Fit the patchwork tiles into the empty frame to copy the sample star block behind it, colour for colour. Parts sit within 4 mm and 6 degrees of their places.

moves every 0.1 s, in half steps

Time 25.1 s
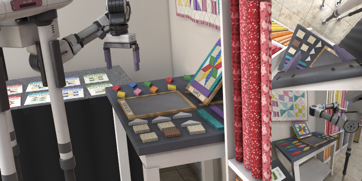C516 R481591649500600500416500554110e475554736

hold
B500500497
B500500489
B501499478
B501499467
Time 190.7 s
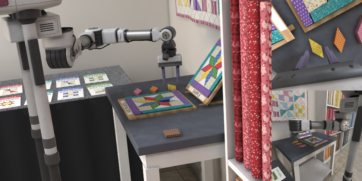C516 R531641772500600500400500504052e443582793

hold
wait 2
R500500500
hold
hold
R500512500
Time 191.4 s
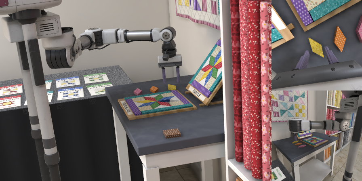C516 R531642773500600500400500504052e443583793

R498524501
R498528501
R500522500
hold
hold
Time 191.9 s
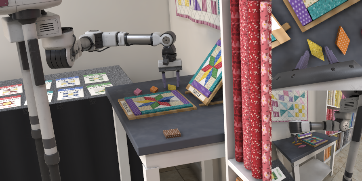C516 R531647773500600500400500504052e443585793

R500500500502500499482
hold
R500500500500500500500
hold
hold
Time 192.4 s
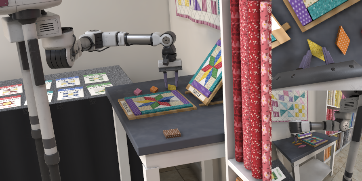C516 R531647773501600500400501504037e443585793

hold
R500500500500500500496
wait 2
R500482500
R500462494
R496452474500494500500e504486499
R493456450500484500500
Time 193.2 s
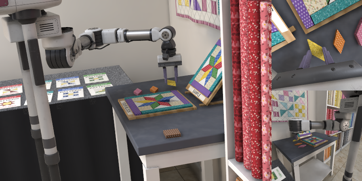C516 R530639769501600500400501501037e443583793

R491468423500468500500
R487480403500456500500
R486490393498450501500
R486496393498448501500
R486500393498446501500
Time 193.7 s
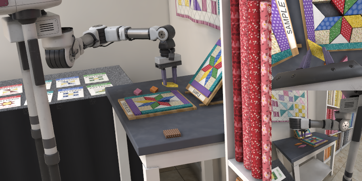C516 R527635743501600500408501460037e449579790

R486504393500446500500
R486510393500446500500
R486516400500446500500
R489520416498452501500
R491520436498460501500
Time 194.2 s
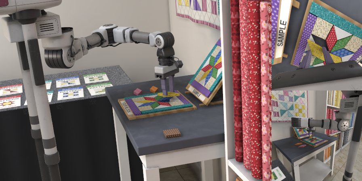C516 R524639717500600501436500423037e462579784

R495514462500472500500
R499508482500484500500
R500504494
hold
R500500500
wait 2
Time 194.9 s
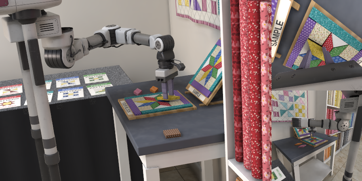C516 R524641713500600500445500417037e465580782

R500506500
R500512500
R500514500499500498500
R500512500
R498510501
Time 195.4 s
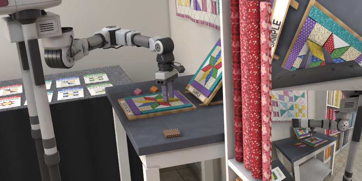C516 R524644713501600500445501417037e465581782

R500508500
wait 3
R500500500500500500510
R500500500500500500508
hold
hold
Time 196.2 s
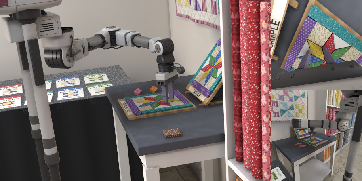C516 R524644713501600500445501417047e465581782

hold
hold
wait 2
R498466501
R495432504500500500540e494472502
R481418518500500500540e475470514
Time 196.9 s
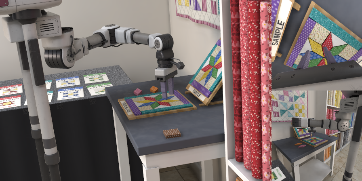C516 R523637714501600500445501417045e465578782

R463426536501500502540e455468524
R445444559501500502540
R430464573500500500540
R424482580500500500529
R422494580
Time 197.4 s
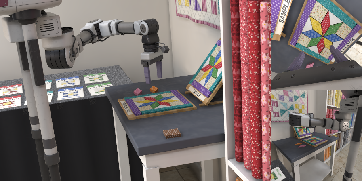C516 R508624729501600500445501417091e443573792

R422500580
R422502580
R424500581
R424494581e379518501
R424482580e381508492
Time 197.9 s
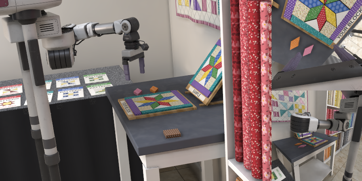C516 R487624751501600500445501417110e410577797

R429472576e383472481
R439464562501500502500e405458477
R454464547
R473472529
R486482515
